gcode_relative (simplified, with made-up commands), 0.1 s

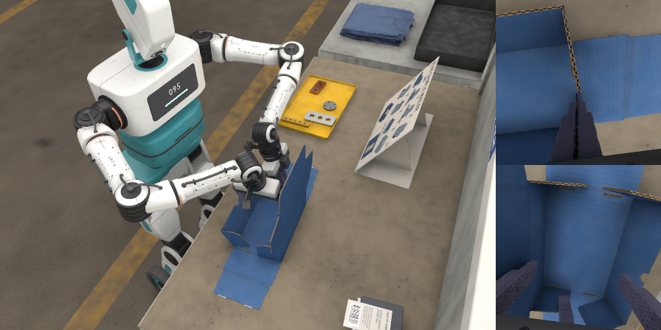R 497 -27 102, 1 27 -96, -97 -23 -8, 128. L 489 96 45, 28 7 -96, -25 97 0, 2. Base. Camera 1008 -686 1187, -45 52 -73, 80 60 -7

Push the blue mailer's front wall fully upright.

T1 G91 G1 X-6.5 Y-23.2 Z3.9 A-2.9 B-2.9 C-0.1 S128.0
T2 G91 G1 X0.0 Y0.0 Z0.0 A0.0 B0.0 C0.0 S3.3
